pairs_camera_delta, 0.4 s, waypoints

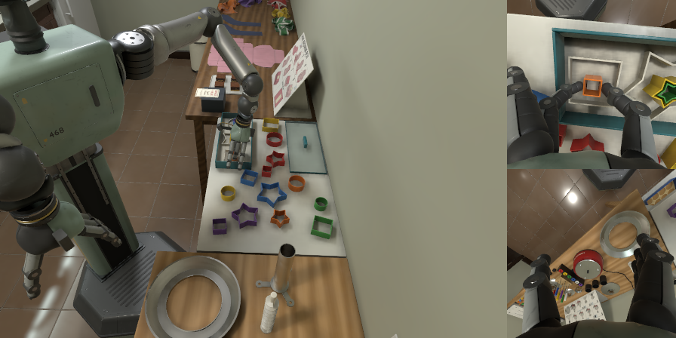R -335 170 574, -5 71 70, 62 -53 58, 126, tips 0 -75 145, 23 74 147, 0 74 147, -23 74 147. L -78 -66 1275, -25 74 63, -1 -65 76, 27, tips 0 24 145, 23 -97 134, 0 -20 147, -23 -93 137. Base. Camera 896, 5 -71 -70

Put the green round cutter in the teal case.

R: position x=-1 y=+0 z=+0 rotation rx=+0.0 ry=+0.0 rz=-0.1 | L: position x=+1 y=-8 z=-6 rotation rx=-0.8 ry=+0.2 rz=-0.3 grip=+18 thumb thumb_x=+0 thumb_y=+10 thumb_z=-1 index index_x=+0 index_y=-3 index_z=-3 middle middle_x=+0 middle_y=-11 middle_z=-1 ring ring_x=+0 ring_y=-6 ring_z=-5 | base forward=+0 left=+0 turn_left=-0.1
